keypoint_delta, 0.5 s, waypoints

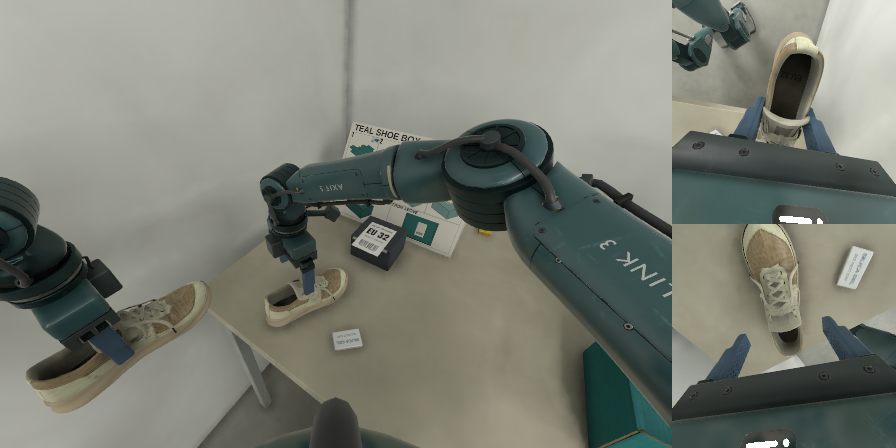R -85 442 386, 0 100 0, 58 0 -82, 96. L -300 351 187, 0 100 1, -81 -1 59, 48. Base. Head 0 39. Camera 563, 0 63 78, 100 0 0

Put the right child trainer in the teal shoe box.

R500576502501501500500501500 L500499500507501495493501505
